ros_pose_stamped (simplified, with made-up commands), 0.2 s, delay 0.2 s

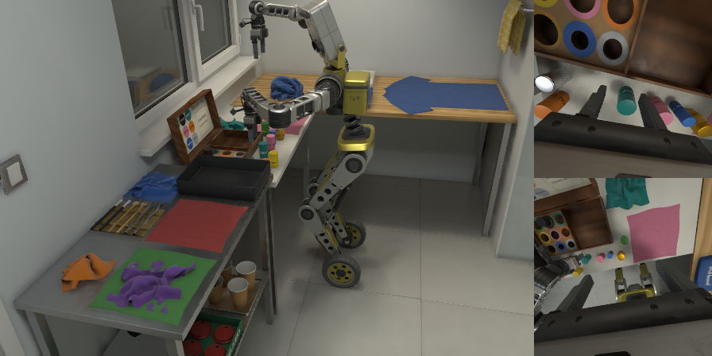R 403 0 434, 0 0 -100, 0 -100 0, 110. L 379 265 104, 0 0 -100, 1 -100 0, 57. Base. Camera -242 2148 959, 25 -84 -48, -96 -26 -5
right_pose: {position: {x: 0.4032, y: -0.0003, z: 0.4340}, orientation: {x: -1.000, y: 0.000, z: 0.000, w: 0.000}}
right_gripper: {position: 0.1100}
left_pose: {position: {x: 0.3791, y: 0.2648, z: 0.1039}, orientation: {x: -1.000, y: -0.004, z: 0.000, w: 0.001}}
left_gripper: {position: 0.0570}
base: {forward: 0.0000, left: 0.0000, turn_left: 0.000}

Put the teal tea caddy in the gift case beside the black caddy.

right_pose: {position: {x: 0.4032, y: -0.0002, z: 0.4340}, orientation: {x: -1.000, y: 0.000, z: 0.000, w: 0.000}}
left_pose: {position: {x: 0.3465, y: 0.2481, z: 0.1020}, orientation: {x: -1.000, y: -0.004, z: 0.003, w: -0.001}}
base: {forward: -0.0001, left: 0.0000, turn_left: 0.000}
